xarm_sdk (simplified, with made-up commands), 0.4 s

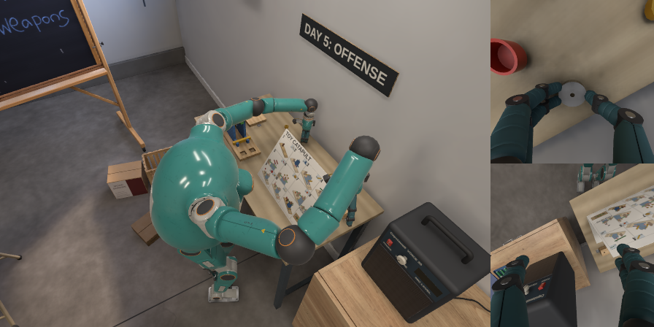R 453 -239 431, 0 0 -100, 0 100 0, 126, tips 0 -75 146, 12 74 147, -12 74 147. L 556 479 17, 0 -1 -100, 29 96 -1, 33, tips 0 27 145, 12 -23 147, -12 -23 146. Base. Camera 104 -734 1204, 6 66 -75, 100 -9 -1
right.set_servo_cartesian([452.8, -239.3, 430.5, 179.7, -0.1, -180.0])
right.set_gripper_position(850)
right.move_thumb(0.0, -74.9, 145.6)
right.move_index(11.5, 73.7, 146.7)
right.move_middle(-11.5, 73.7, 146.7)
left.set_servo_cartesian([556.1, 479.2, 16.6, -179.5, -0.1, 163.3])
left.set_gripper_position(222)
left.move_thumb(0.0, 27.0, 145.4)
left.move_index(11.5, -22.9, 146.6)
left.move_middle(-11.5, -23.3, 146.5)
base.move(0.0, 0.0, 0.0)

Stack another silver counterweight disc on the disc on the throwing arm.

right.set_servo_cartesian([453.2, -239.2, 429.4, 179.8, -0.2, -180.0])
right.move_index(11.5, 73.6, 146.8)
right.move_middle(-11.5, 73.6, 146.8)
left.set_servo_cartesian([555.1, 479.0, 24.6, -179.3, -0.3, 163.2])
left.set_gripper_position(123)
left.move_thumb(0.0, 12.7, 141.5)
left.move_index(11.5, -11.4, 143.6)
left.move_middle(-11.5, -13.5, 143.8)
base.move(-0.1, 0.0, 0.0)
